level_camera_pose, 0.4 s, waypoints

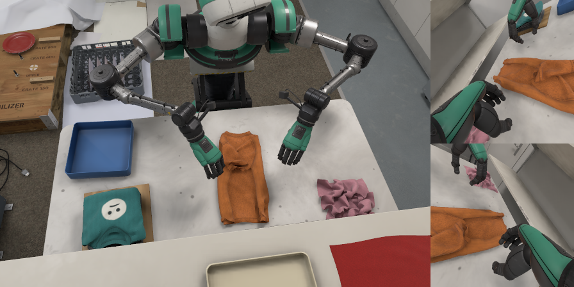R 3 976 527, -1 100 -4, 72 -1 -69, 40, tips 15 19 125, 21 74 125, 4 74 126, -12 75 121, -28 77 110. L 265 980 582, 0 100 0, 52 0 85, 40, tips 15 -19 124, 21 -74 125, 4 -74 126, -12 -75 122, -28 -77 109. Base. Camera 1093, 1 85 53, 100 -2 0
R501744382499600496572499431040t500500500i500500500m500500500r500500500l500500500 L566745396500600500552500585040t500500500i500500500m500500500r500500500l500500500 B500500500

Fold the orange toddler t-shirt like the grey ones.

R497744388500600499566500425040 L564746397500600500552500585040
